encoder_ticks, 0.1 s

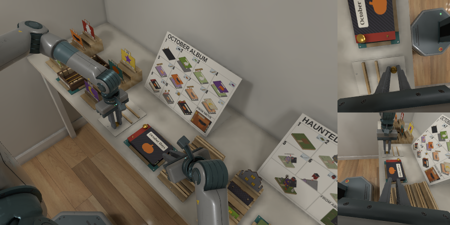R joints 25 46 -22 129 -101 80 -21, 491 -161 180, 19 66 -73, 96 -27 0, 15. L joints 70 39 -95 114 -112 81 -11, 503 167 23, 0 0 -100, -100 -2 0, 21. Torso joints 759. Base. Camera 170 -423 922, 47 41 -78, 70 -71 5
2331,2573,1798,3521,904,2962,1806,15,2843,2492,965,3350,772,2965,1923,21,759,0,0,2048

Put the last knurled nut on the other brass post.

2331,2574,1798,3521,904,2962,1806,15,2843,2490,1004,3365,789,3004,2130,15,759,0,0,2048
